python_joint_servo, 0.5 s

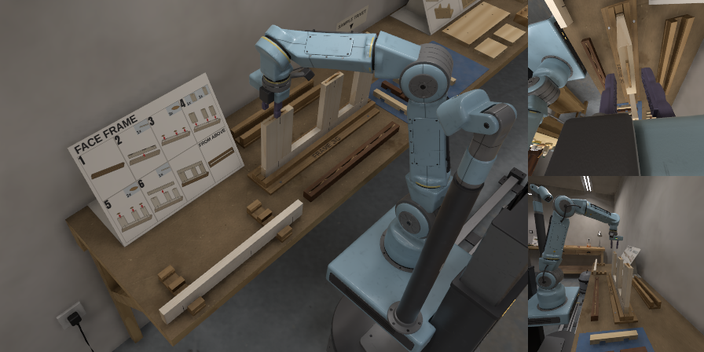R joints 3 9 30 92 -34 97 -92, 446 164 271, 0 0 -100, 100 1 0, 32. Torso joints 390. Base. Camera -240 849 1158, 47 -44 -76, -69 -73 0
arm.servo_j([0.047, 0.154, 0.524, 1.599, -0.590, 1.686, -1.606])
arm.gripper.move(0.032)
torso.move(0.390)
base.move(0.000, 0.000, 0.000)

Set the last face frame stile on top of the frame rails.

arm.servo_j([-0.156, 0.176, 0.618, 1.651, -0.584, 1.608, -1.268])
